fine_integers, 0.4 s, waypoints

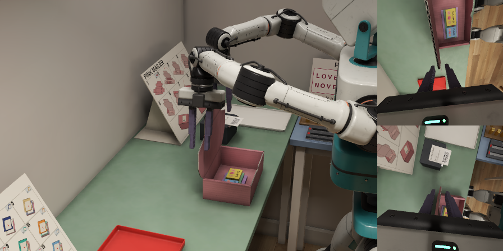R 506 -164 208, -2 -21 -98, -100 1 2, 33. L 514 117 207, -1 21 -98, -100 2 2, 33. Base. Camera 155 1489 969, 25 -86 -44, -96 -27 -1
50649,-16356,20843,20861,-21111,1987,3306,51378,11683,20658,-20878,21441,2373,3300,0,0,0

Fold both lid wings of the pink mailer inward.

50659,-16894,18482,20865,-21113,1998,3306,51281,12204,18344,-20878,21443,2376,3300,-8,-3,-2
